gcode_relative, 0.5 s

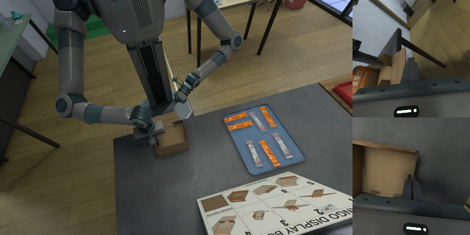R 579 -70 14, 1 0 -100, 1 -100 0, 2. L 402 6 -13, 37 -82 -43, -75 1 -66, 0. Base. Camera 929 30 763, -53 4 -85, 25 96 -11

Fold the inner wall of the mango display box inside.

T1 G91 G1 X0.0 Y0.0 Z0.0 A0.0 B0.0 C0.0 S0.3
T2 G91 G1 X37.6 Y-1.0 Z54.0 A2.5 B-4.6 C2.5 S23.0
